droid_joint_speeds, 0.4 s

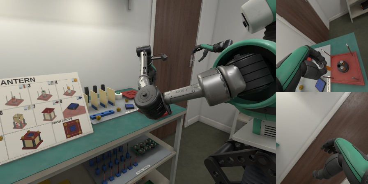R joints 68 95 -47 120 -133 35 -128, 567 -381 331, 64 -1 -77, 77 0 64, 71, tips 15 4 125, 21 90 125, 4 90 125, -12 90 122, -27 91 109. L joints 64 33 -36 95 73 -88 -19, 547 101 180, 0 1 -100, -45 89 1, 6, tips 16 -36 125, 24 -57 125, 7 -57 126, -10 -43 56, -22 -42 51. Torso joints 223. Base. Camera -88 733 416, 73 -61 -30, -63 -77 4

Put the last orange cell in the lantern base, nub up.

[0.00, 0.00, 0.00, 0.00, 0.00, 0.00, 0.00, 0.26, 0.000, 0.000, 0.000, 0.000, 0.000, 0.000, 0.000, 0.000, 0.000, 0.000, 0.000, 0.000, 0.000, 0.000, 0.000, -0.28, -0.07, -0.14, -0.03, -0.10, 0.26, -0.27, 1.00, -0.002, 0.001, 0.000, 0.000, 0.000, 0.000, 0.000, 0.000, 0.000, 0.000, 0.000, 0.000, 0.000, 0.000, 0.000, 0.000, 0.000, 0.000, 0.000]
